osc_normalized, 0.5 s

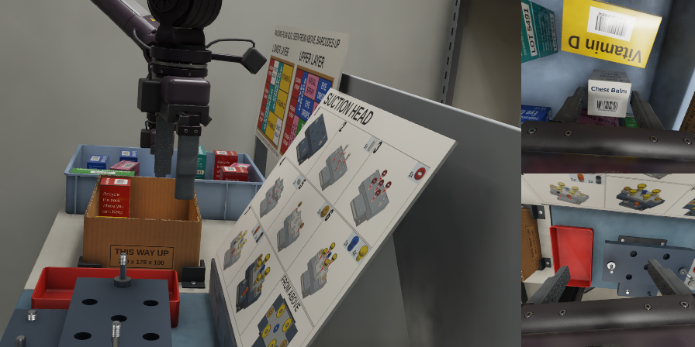R 408 -348 220, 0 0 -100, 0 -100 0, 110. L 525 271 54, 1 1 -100, -20 -98 -1, 64. Base. Camera 227 -1131 409, 34 91 -22, 94 -33 9

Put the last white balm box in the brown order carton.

[0.000, 0.000, 0.000, 0.000, 0.000, 0.000, -1.00, 0.000, 0.000, 0.000, 0.000, 0.005, -0.001, 0.19, 0.000, 0.000, 0.000]
